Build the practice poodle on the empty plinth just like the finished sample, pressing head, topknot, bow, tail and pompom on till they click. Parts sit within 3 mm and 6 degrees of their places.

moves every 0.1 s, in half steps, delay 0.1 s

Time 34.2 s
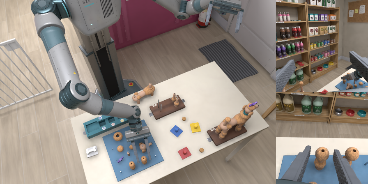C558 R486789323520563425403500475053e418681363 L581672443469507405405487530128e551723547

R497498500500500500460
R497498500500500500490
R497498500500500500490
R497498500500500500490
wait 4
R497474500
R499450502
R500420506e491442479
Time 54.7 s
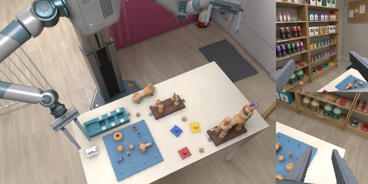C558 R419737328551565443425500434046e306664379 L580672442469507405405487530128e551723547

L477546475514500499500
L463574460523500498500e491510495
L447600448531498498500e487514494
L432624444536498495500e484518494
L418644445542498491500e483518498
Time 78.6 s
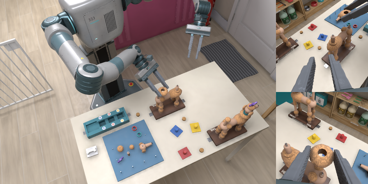C558 R517744404559565453438499421053e438663370 L556731449480568430404500527032e564705578

R589496562500472497500e540502530
R567506548501478498500e533508526
R546510532501484498500
R522506517
hold
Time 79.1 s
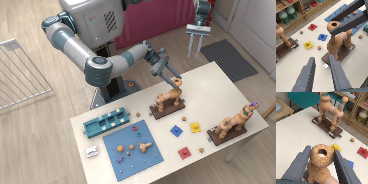C558 R535743416567565465454500411053e446662377 L556731449480568430404500527032e564706578

hold
hold
hold
R496510499
R496522499
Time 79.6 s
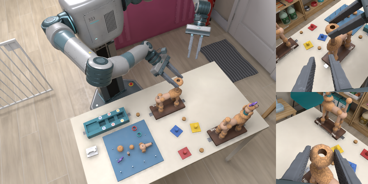C558 R537743417568565466456500410053e447662377 L556731449480568430404500527032e564706578

R496530499
R496528499
R494526500
R496524502e507516504
R497528500
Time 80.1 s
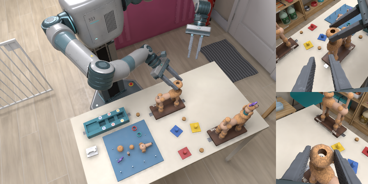C558 R536750417568565466456500410053e447668377 L556731449480568430404500527032e564706578

R497532500
R497538500
R497538500
R497532500
R496522502
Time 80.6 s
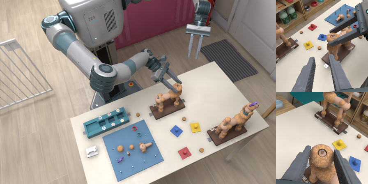C558 R536757417568565466456500410053e448673377 L556731449480568430404500527032e564705578

hold
hold
R497500500499500502500
hold
hold
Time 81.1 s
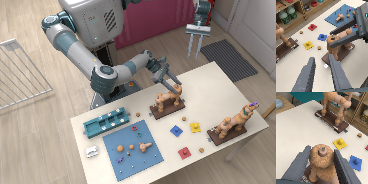C558 R536759417568565466456499410053e448676377 L556731449480568430404500527032e564705578

hold
R497500500500500500518
hold
hold
hold
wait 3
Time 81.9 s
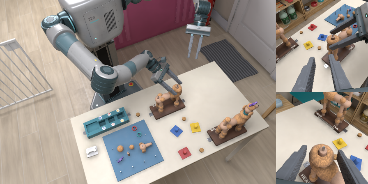C558 R536760417568565466456499410071e449676377 L556731449480568430404500527032e564705578

hold
R496496499
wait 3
R490478505e502480501 Le501504498
R479456509e495460496
R467428514e491442495
R455418512500500500497e481438489
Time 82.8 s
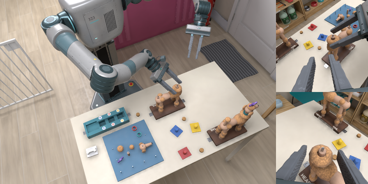C558 R535757417568565466456499410071e448673377 L556731448480568430404500527032e564705578

R436430492500498500500e457444470
R417458465500496500500e432464454
R402488439500496500500e408484438 L496498499
R397510426500496500496e393500431
R398528425500494500500e386514433
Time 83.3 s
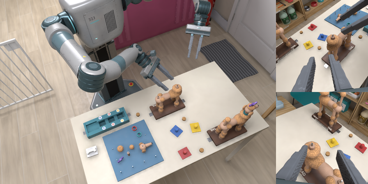C558 R521745413569565467457499410068e437663370 L556731449480568430404500527032e564706578

R403538432500494500497e379538435
R420538446e390556447
R438532459500498500500e405562460
R455526469500498500500e406588468
R463522473e385630471
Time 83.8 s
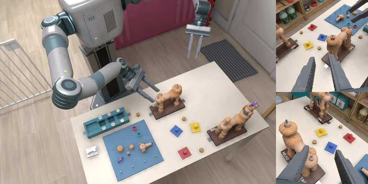C558 R503752399570565470461500408061e413671357 L556731448480568430404500527032e564705578

R461522472500498497500e361674486
R455522466500498497497e353688508
R452522464e356678526
R452522464498498499500e372648537
R454524465e387614539
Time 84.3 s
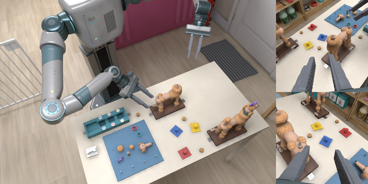C558 R494757393571565471462500407058e386704355 L556731448480568430404500527032e564705578

R443532459498498499500e375592543
R427544447500496497496e356568547
R413558435500496497500e345552554
R409568434500496497500e349534555
R412576437498496499500e368522555
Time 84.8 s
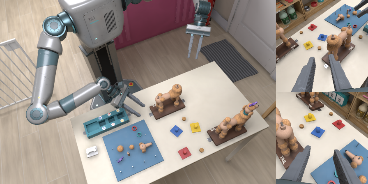C558 R481765383571565473464500407054e357723364 L556731448480568430404500527032e564705578

R418580439498496499500e385514554
R440586448498496499500e419526551
R469592460e455546551
R493580475e487554542
R505560485e504548532
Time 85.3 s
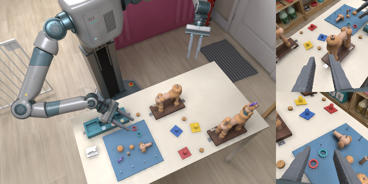C558 R467783370573564475468500405054e335729375 L556731448480568430404500527032e564706578

R505534494
hold
hold
hold
hold
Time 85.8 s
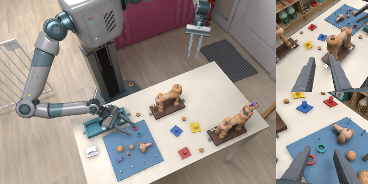C558 R468792368573564475467500405054e335735379 L556731448480568430404500527032e564705578

hold
R502498501
hold
hold
R499498502
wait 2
R508508499
R518520494
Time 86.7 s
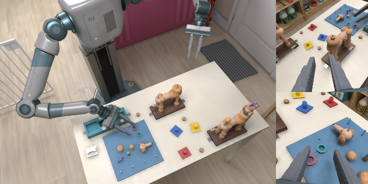C558 R468791368573564475467500405054e335735379 L556731448480568430404500527032e564705578

R530532489
R536536486e538538512
R539536486e538546520
R536534489e536548526
R529526491e530540523
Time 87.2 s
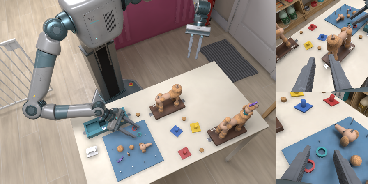C558 R474797367573564475468500405054e341741381 L556731448480568430404500527032e564705578

R519518493e523530520
R508510497e514518512
hold
hold
hold
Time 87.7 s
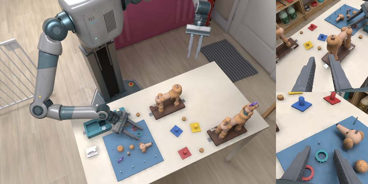C558 R479802365573564475467500405054e346747385 L556731448480568430404500527032e564705578

R499498502500500500460
R499498502500500500460
R499498502500500500460
R497498500500500500472
hold
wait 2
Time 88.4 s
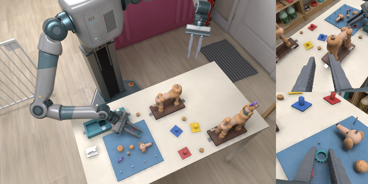C558 R479802365572564475467500405028e346747385 L556731448480568430404500527032e564705578

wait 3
R497476500
R497452500
R497422500
R499404502
R500394503e500460463
R503392505e507458461
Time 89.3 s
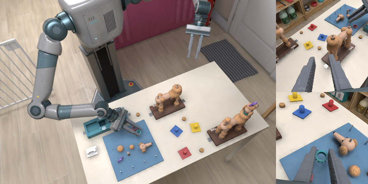C558 R479791365572564475467500406028e345744382 L556731448480568430404500527032e564705578

R512394513e519464463
R523398522500498500500e533476468
R542404540e560490470
R556410554500496500500
R571422567
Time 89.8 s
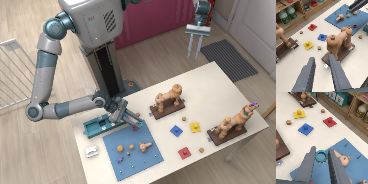C558 R482771367573564475468500405028e350737374 L556731448481568430404500527032e564705578

R582434576500496500500
R587444580
R588448582498496499500e635514503
R587450583e635508506
R588448582500496497500
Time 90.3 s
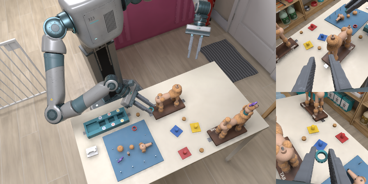C558 R500755384573564477470500405028e376741373 L556731448480568430404500527032e564705578

R590448583501496498500
R588448584500496500500
R588450584500496500500
R587454583500496500500
R582472579
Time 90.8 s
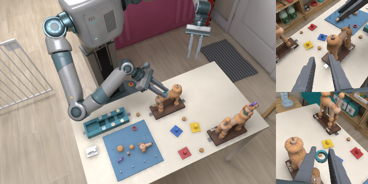C558 R520744402574564479473500404028e406741377 L556731448480568430404500527032e564705578

R575490573501496498500
R558504555
R538504536
R517504520
hold
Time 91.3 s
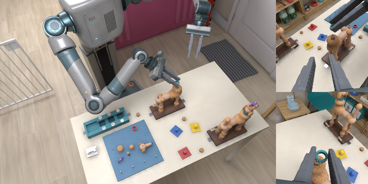C558 R535742416574564481475500403028e424740386 L556731449480568430404500527032e564705578

hold
R497498500
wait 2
R497514500499500502500e497498497
R497530500
R497538500
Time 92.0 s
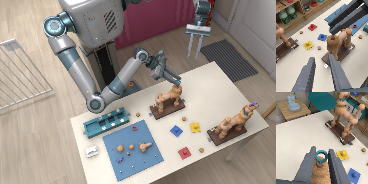C558 R536743417575564481475500403028e425740387 L556731448480568430404500527032e564705578

R496536502
R496530502
R497528500
R497524500
R497520500
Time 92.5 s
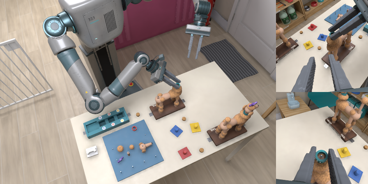C558 R536751417574564481475500403028e422743388 L556731448480568430404500527032e564705578

R497512500
hold
hold
hold
R496498502500500500516
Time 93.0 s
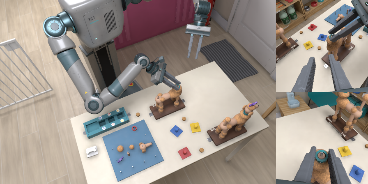C558 R536754417574564481475500403028e421745388 L556731448480568430404500527032e564705578

hold
hold
R497498500
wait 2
R489478504
R476458503
R460446492500496500500
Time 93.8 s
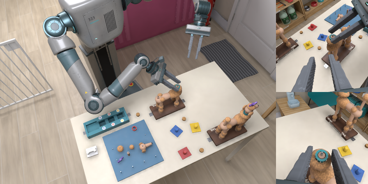C558 R536753417574564481475500403044e421744388 L556731448480568430404500527032e564705578

R444452476500492500505
R434480448500486500500
R428512427500482500504
R426534412500478500500
R425542409501478498504
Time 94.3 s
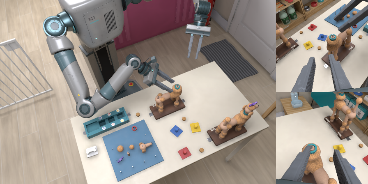C558 R525747410575564486482499402053e410741379 L556731449480568430404500527032e564705578

R427542407501478498500e356472449
R427544407501478498503e361464456
R427542407500478497500e368456463
R427542407500478497504
R425542409500478500500
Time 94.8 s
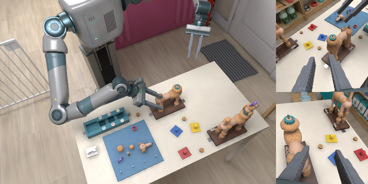C558 R510757390577564499499500400060e379735369 L556731448480568429404500527032e564705578

R424542408500478500504
R425542406500478500500
R425544406500478497503
R425542406500478497500
R425544406500478497504
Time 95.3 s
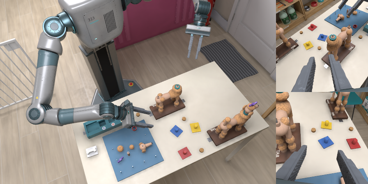C558 R494766370576564512516500401071e358724364 L556731448480568430404500527032e564705578

R424542408500478500500
R424544408500478500504
R425542409498478499500
R430546413500478497500
R452560437498482499500
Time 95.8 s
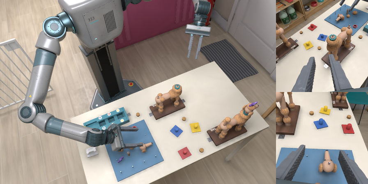C558 R478776349574563525531500405079e351722365 L556731448480568430404500527032e564705578

R477570462500488500500
R499564486
R507548498
R506526502
hold
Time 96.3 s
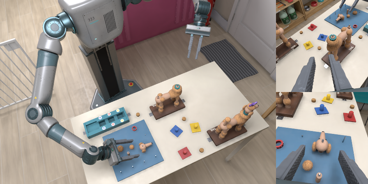C558 R473789340572562531540501408079e357728367 L556731448480568430404500527032e564705578

R500500503498500499500
R499498502
hold
hold
R509508505500498500500
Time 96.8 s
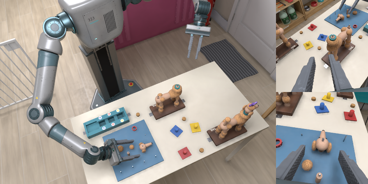C558 R474791340572562531540500408079e357729367 L556731448480568430404500527032e564705578

R518518510
R531530516
R535536517500498500500
R540536518
R537534519
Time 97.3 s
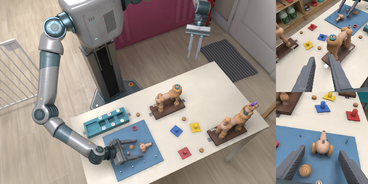C558 R479796342571562532541500409079e362732368 L556731448481568430404500527032e564705578

R529526515
R521518513
R510510506
hold
hold
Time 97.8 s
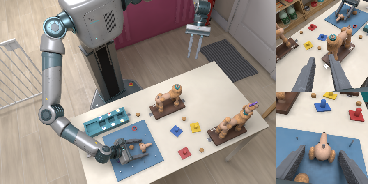C558 R485801345571562532541500409079e369735369 L556731448480568430404500527032e564705578

hold
R497498500500500500460
R497496500500500500460
R499496502500500500460
R499496502500500500490
R499498502500500500490
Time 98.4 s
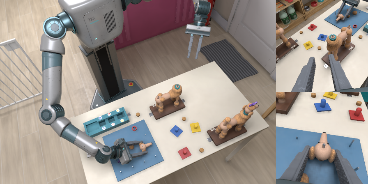C558 R485801345571562532541500409055e369735369 L556731448480568430404500527032e564705578

R497498500500500500490
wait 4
R499476502
R499450502
R499420502
R499402502
R497392503
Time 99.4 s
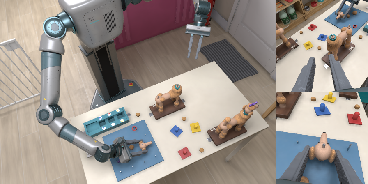C558 R485795345571563532541500409055e367732367 L556731448480568430404500527032e564705578

R502392507
R508394518
R518396529
R532404549
R544412568
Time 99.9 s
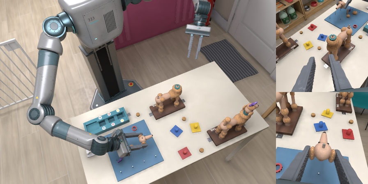C558 R486772347571563532541500409055e362722362 L556731448480568430404500527032e564705578

R557426584
R563440595
R567450600
R570454603e555486489
R570454603
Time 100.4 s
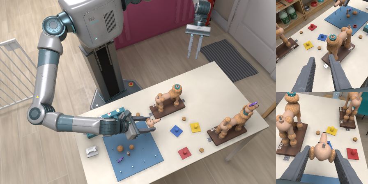C558 R499757365571563532541500409055e367717359 L556731448480568430404500527032e564705578

R570454603
R568454604
R568454604
R567456603
R568454601
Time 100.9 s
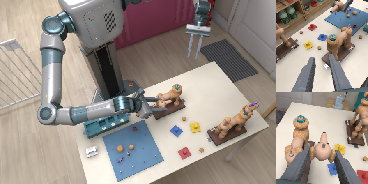C558 R514748387571563532541500409055e382715358 L556731448480568430404500527032e564705578

R568456601
R568460601
R564476598
R557492590
R543502569
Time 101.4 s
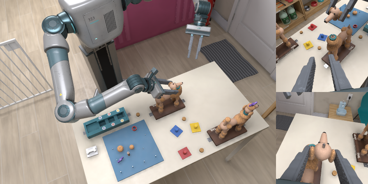C558 R529740409571563532541500409055e402714361 L556731448480568430404500527032e564705578

R529506546
R513506525
hold
hold
hold
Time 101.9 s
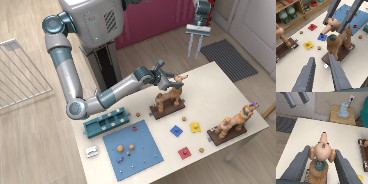C558 R536741419571563532541500409055e412717365 L556731448480568430404500527032e564705578

hold
R496510499
R496522499500502500500
R496528499
R496526499e497510503
R497522500
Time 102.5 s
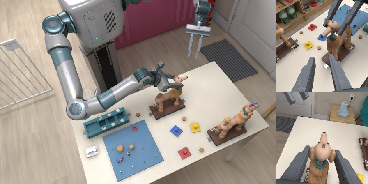C558 R536744418571563532541500409055e411719365 L556731448480568430404500527032e564705578

R497518500
R497516500
R497512500
R496508502
hold
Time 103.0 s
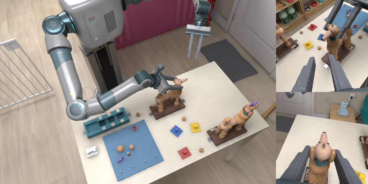C558 R536748418571562532540500409055e410720366 L556731448480568430404500527032e564705578

hold
hold
R497512500
R497520500
R496526502
R496528499
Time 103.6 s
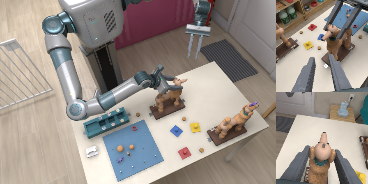C558 R536749418572562532541500409055e410721366 L556731449480568430404500527032e564705578

R496534499
R497538500
R497538500
hold
hold
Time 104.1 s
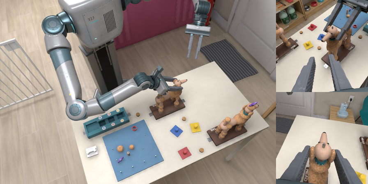C558 R536750418573560532541500409055e409723367 L556731449481568430404500527032e564706578

hold
R497514500
R497500500
R497496500
R497496500499500504516
hold
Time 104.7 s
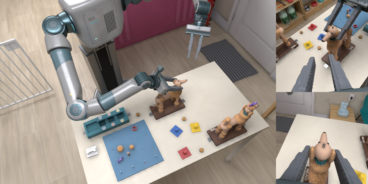C558 R536750418572562532540500409055e410722366 L556731448480568430404500527032e564706578

hold
hold
hold
hold
R480482493
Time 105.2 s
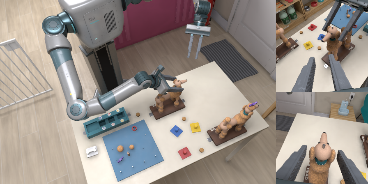C558 R536750418571563532541500409071e410721366 L556731448480568430404500527032e564705578

R462466486
R439452473500502500500
R424454463500506500500
R409480450500514500500e406488474
R401510438500524500497
